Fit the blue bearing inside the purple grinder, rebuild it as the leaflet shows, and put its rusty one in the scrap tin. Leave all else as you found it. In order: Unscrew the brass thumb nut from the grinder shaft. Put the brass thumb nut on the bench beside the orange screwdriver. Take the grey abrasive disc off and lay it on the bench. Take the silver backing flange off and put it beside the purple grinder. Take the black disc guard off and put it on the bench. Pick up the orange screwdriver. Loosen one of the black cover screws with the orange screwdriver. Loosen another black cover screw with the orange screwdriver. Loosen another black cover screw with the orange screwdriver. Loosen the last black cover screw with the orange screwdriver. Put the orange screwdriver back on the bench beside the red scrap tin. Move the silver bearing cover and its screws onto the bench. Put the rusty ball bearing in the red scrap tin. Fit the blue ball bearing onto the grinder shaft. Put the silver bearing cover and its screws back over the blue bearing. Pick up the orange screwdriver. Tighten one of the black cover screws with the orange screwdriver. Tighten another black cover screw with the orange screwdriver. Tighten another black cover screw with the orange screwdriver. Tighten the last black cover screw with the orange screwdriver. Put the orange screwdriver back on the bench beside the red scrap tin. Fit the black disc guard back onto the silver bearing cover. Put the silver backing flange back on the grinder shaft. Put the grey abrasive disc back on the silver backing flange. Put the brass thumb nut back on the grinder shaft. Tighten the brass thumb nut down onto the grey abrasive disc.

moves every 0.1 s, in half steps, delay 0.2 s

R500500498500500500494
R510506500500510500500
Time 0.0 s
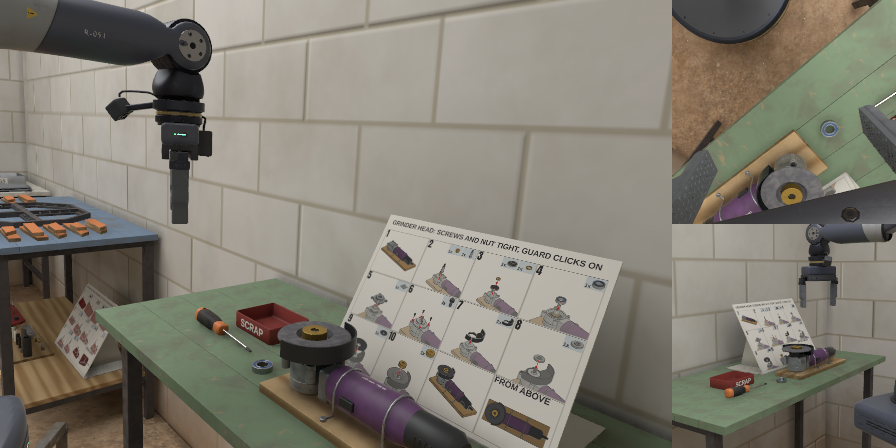C510 R444534432499600500468500595110e385465374

R529518502500528500485
R546530504500550500500
R559536505500572500491
R562538504500586500500
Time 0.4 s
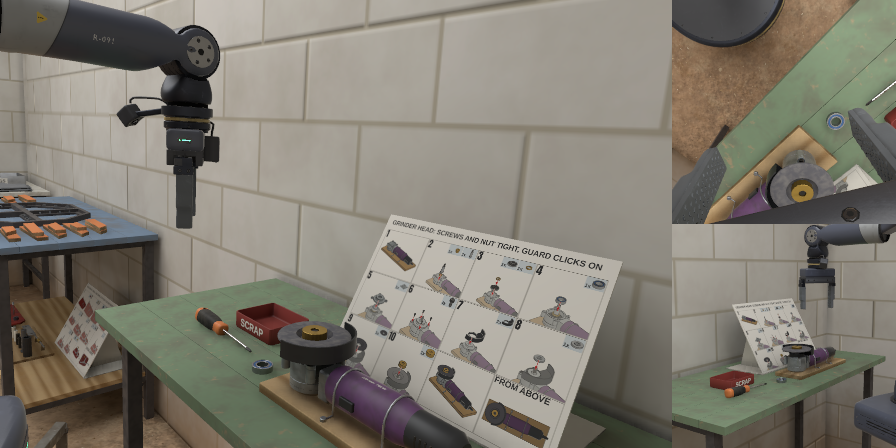C510 R450537432499600500488500599094e389466378

R561538505502592498493
R554536504502594498500
R552534505500596498492
R552532505500596500500
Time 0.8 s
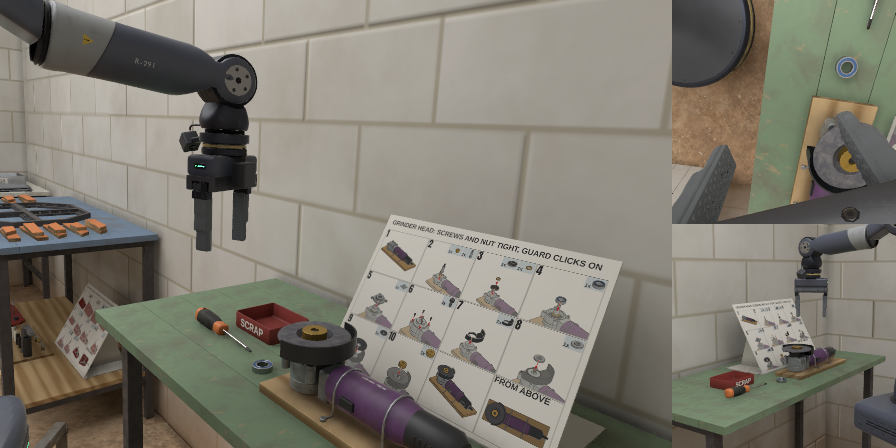C510 R463546434499600500553500585079e399467384

R550530503502594500493
R552532503502596498500
R552532505500596498494
R552534505500596500500
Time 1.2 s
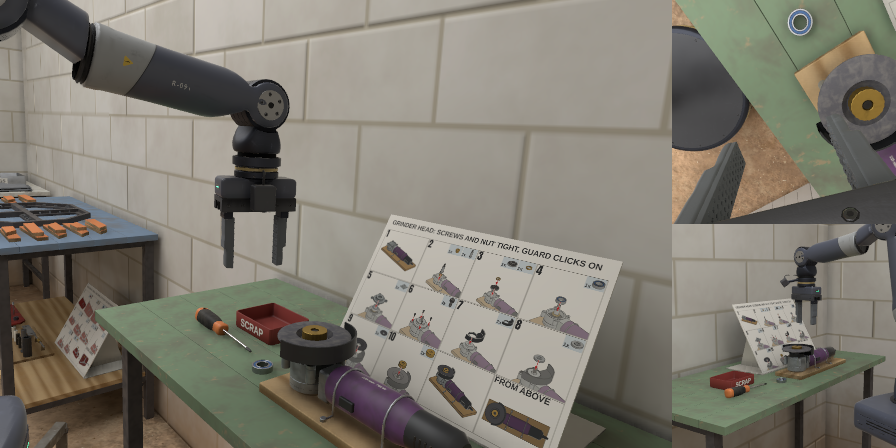C510 R476554435499600500598501519060e408470390

R556536504502596498500
R558536503502590498500
R558538503500584500500
R552534505500568500500
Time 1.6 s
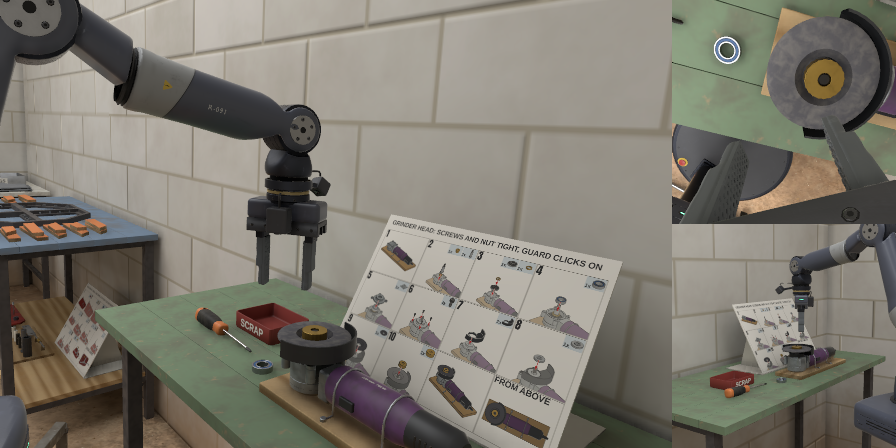C510 R488562436499600500587500451058e419475395

R538524504502544498500
R523512501502524498500
R508506498
R502500498500502500500
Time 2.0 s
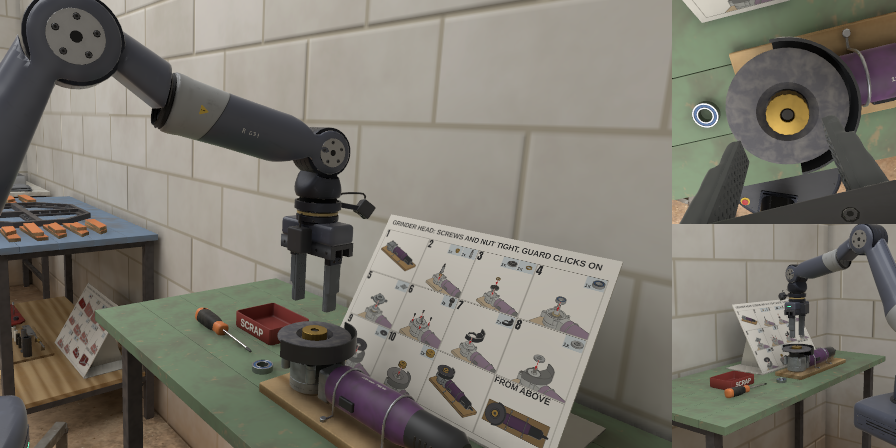C510 R496567437500600500569500428058e427480398

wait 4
R498498498
hold
R497498497
hold
hold
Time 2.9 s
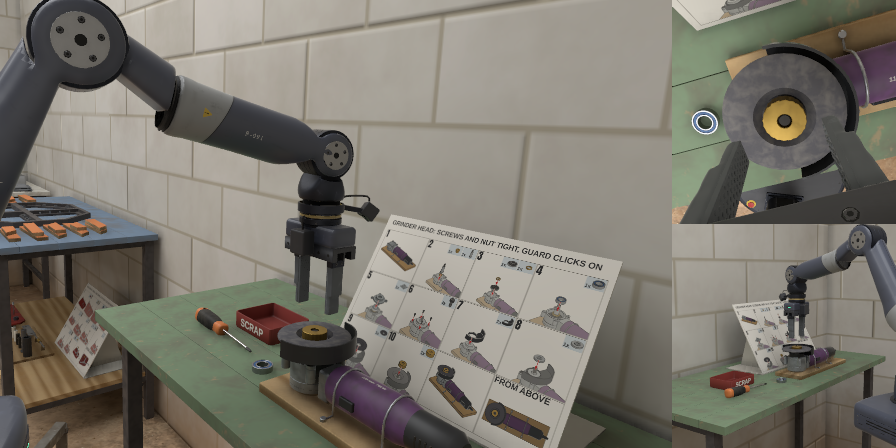C510 R496567437500600500569500428058e427480398

R500500498500500500493
R500514500
R500530500
R498536498
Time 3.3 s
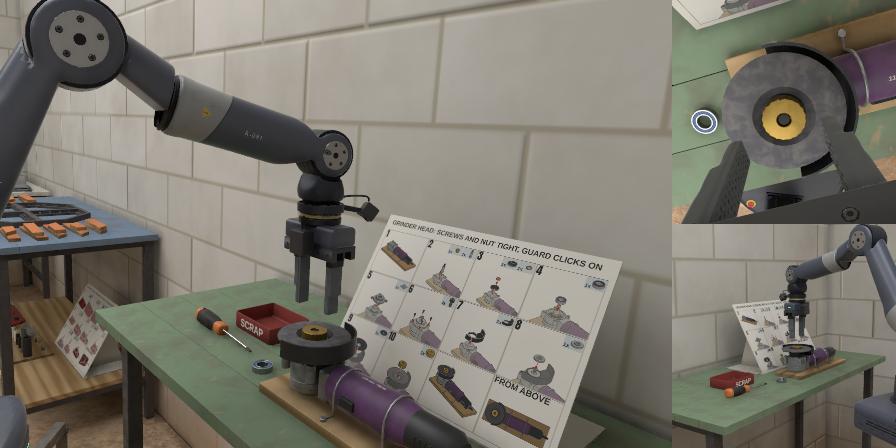C510 R496567437500600500569500428051e428481398

R498534498
R500526498
R500520498
hold
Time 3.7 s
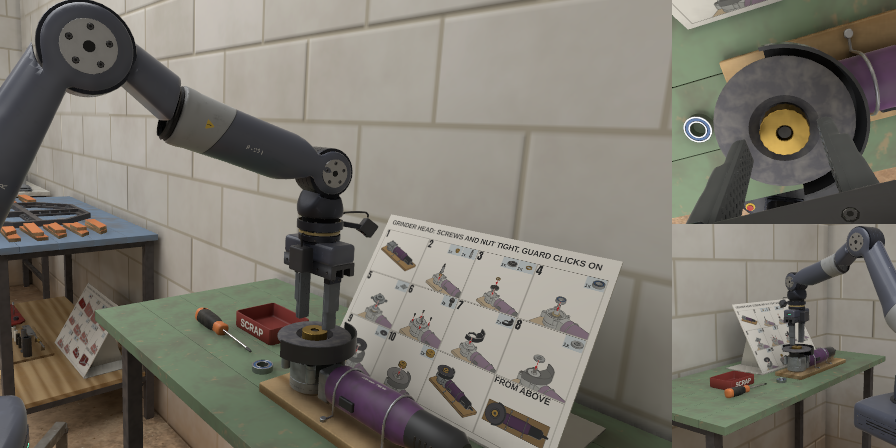C510 R496575437500600500569500428051e430482399

hold
hold
R498500498500500498460
R498500498500500498460
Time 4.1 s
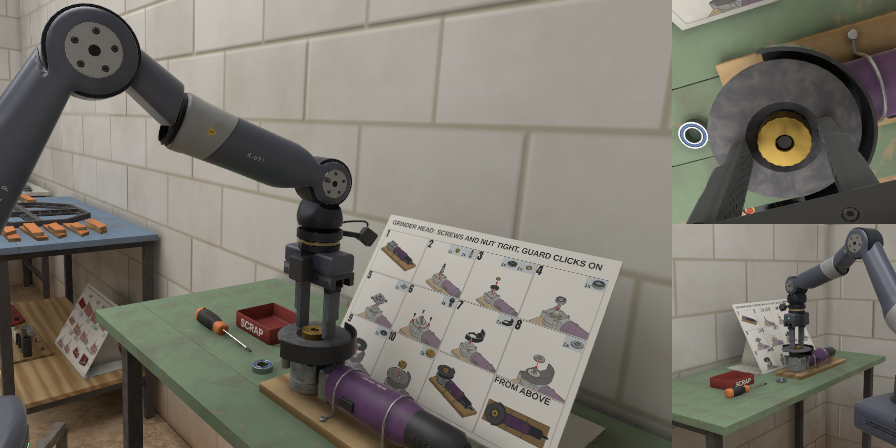C510 R496577437500600500569500427051e430483399

R500498498500500500460
R500498498500500500460
hold
hold
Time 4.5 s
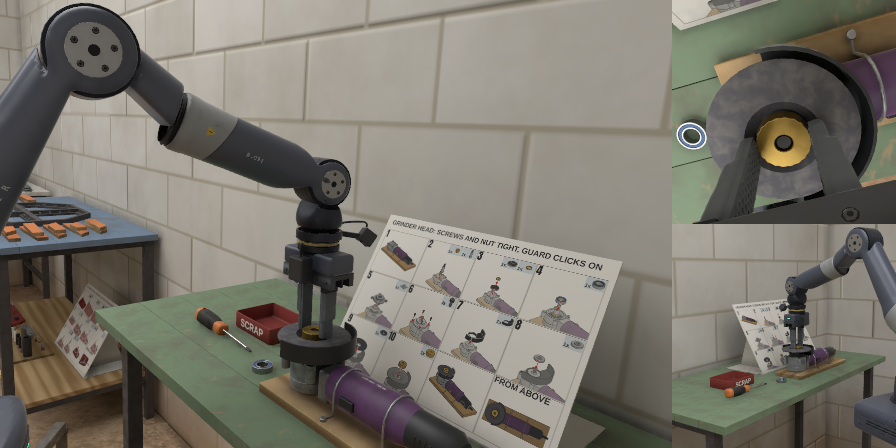C510 R496577437500600500569499428038e430482400

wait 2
R498498498500454500500
R498496498500408500500
R498496498500390500500
R498496498500390500500
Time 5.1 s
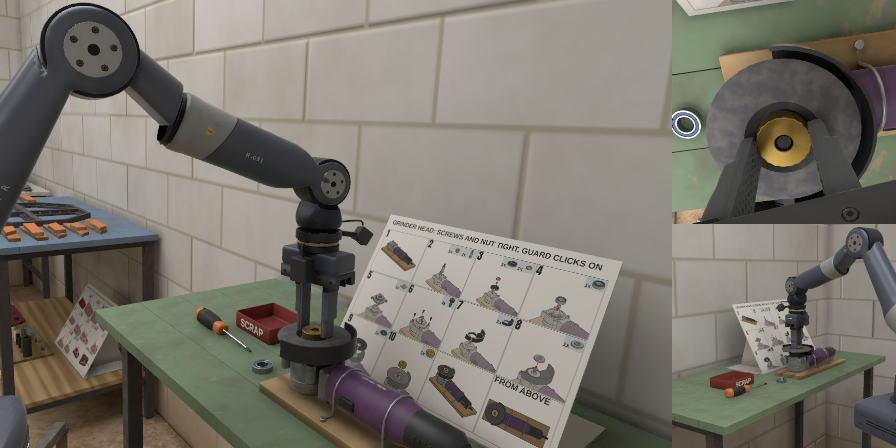C510 R496577437500600500589500454038e430482399

R498496498498390500500
R498496498498390500500
R498496500498390500500
R498496498500390500500
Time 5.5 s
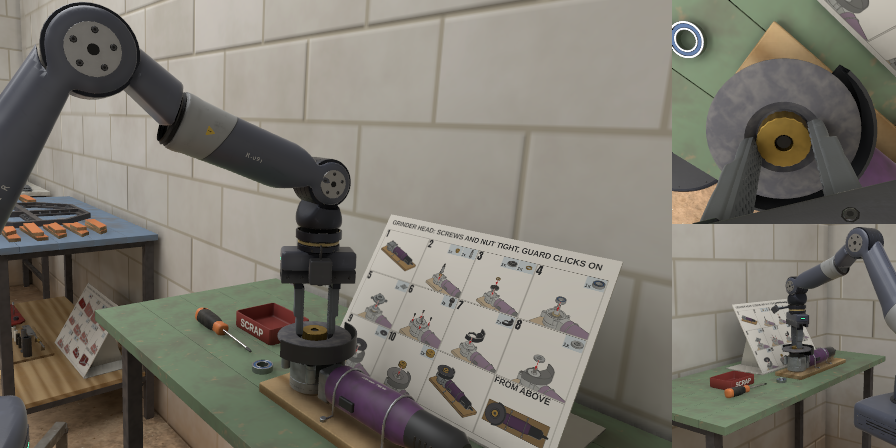C510 R496577437500600500594500535038e430482399

R498496498500392500500
R498496498498390500500
R498496498498390500500
R498496498498390500500
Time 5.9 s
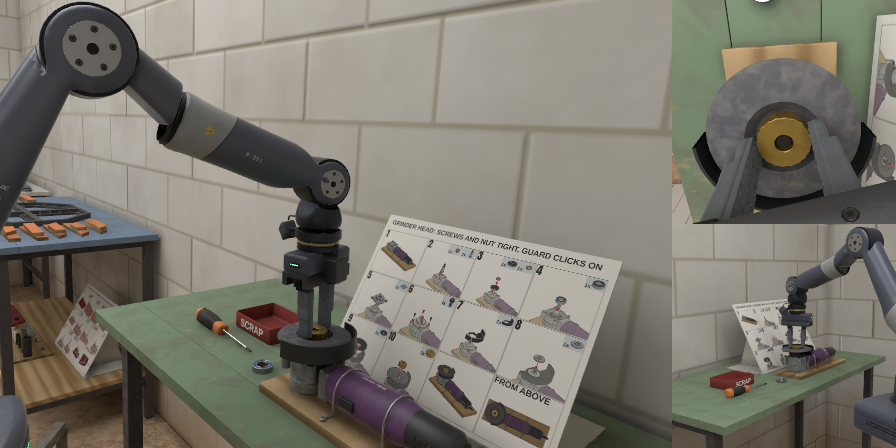C510 R496577437501600500538499593038e430482399

R498496498498390500500
R498496498498388500500
R498496498496388499500
R498496498496390499500
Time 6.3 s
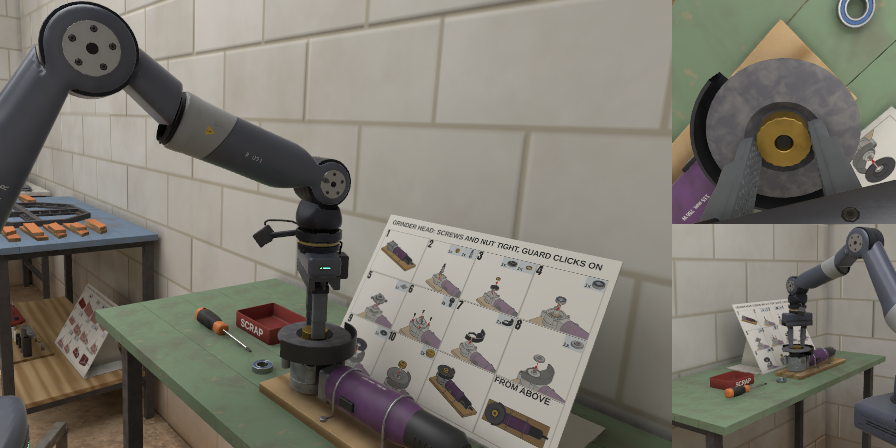C510 R496577437500600501448499586038e430482399

R498496498498390498500
R498498498498392498500
R498498498498388498500
R498498498498390498500
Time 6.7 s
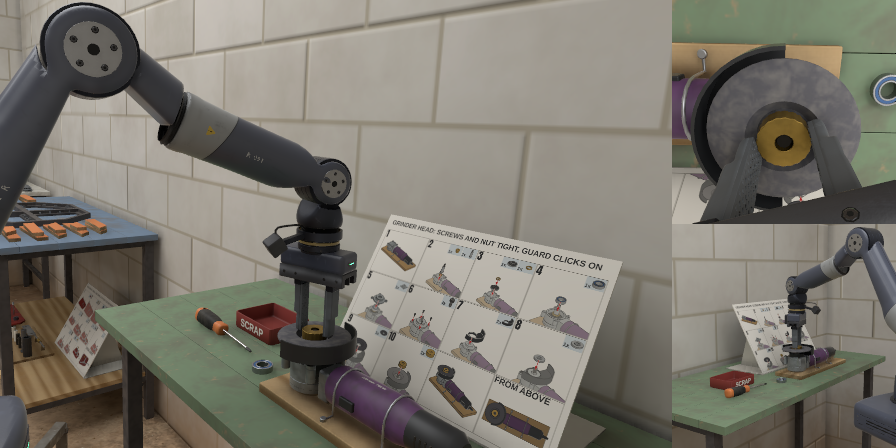C510 R496577437500600500402500520038e430482399

R498498498500390498500
R498498498500392498500
R500498498500390498500
R500498498500390500500
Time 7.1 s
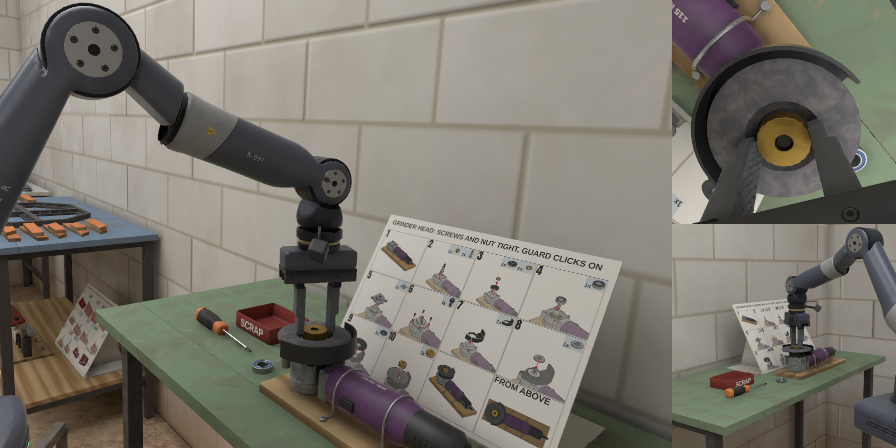C510 R496576437500600500414500450038e430482399

R498498498500390500500
R498498498500390500500
R498498498500390500500
R498498498500398500500
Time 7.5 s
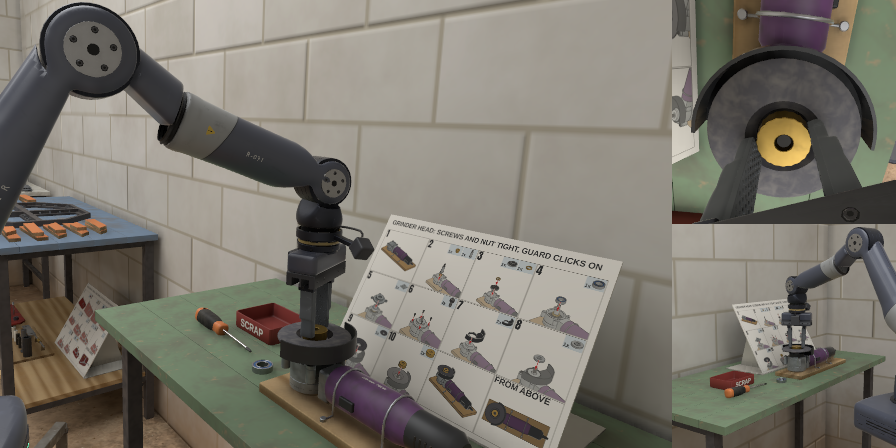C510 R496576437500600500479500402038e430482399

R500498498500436500500
R500498498500476500500
hold
hold
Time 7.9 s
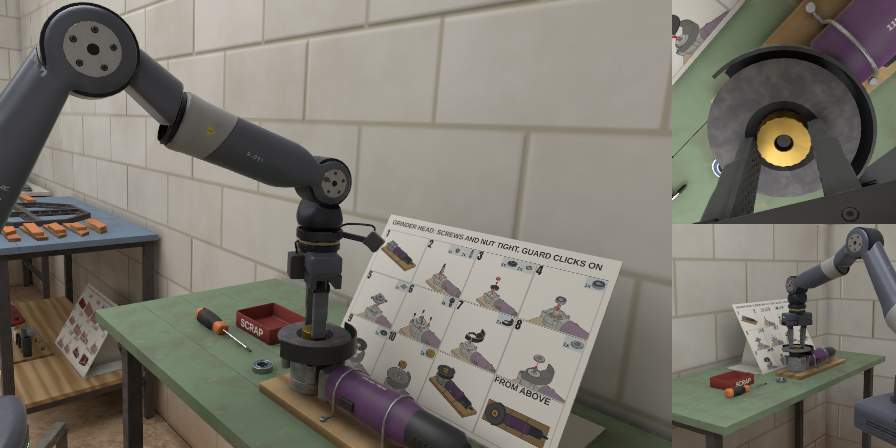C510 R496576437500600500527501404038e430482399

R498498498500502498510
R498498498500502498508
R500498498500500500500
hold
